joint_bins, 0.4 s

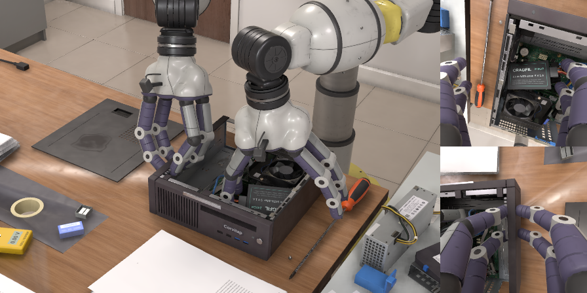R joints 78 -13 -59 29 55 -73 122, 1000 116 80, 30 22 -93, 11 -98 -19, 9, tips 29 -19 234, 29 16 232, -29 19 232, -29 -7 232. L joints 83 13 -77 34 -110 100 -52, 938 363 67, -11 16 -98, 31 -93 -19, 202, tips 29 116 235, 29 -115 234, -29 -116 235, -29 115 234. Torso joints 589. Camera 1924 924 930, -67 -50 -55, -61 79 2

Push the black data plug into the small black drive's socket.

128 128 128 128 128 128 128 0 128 128 128 128 128 128 128 128 128 128 128 128 128 127 128 126 128 127 127 254 128 128 128 128 128 128 128 128 128 128 128 128 128
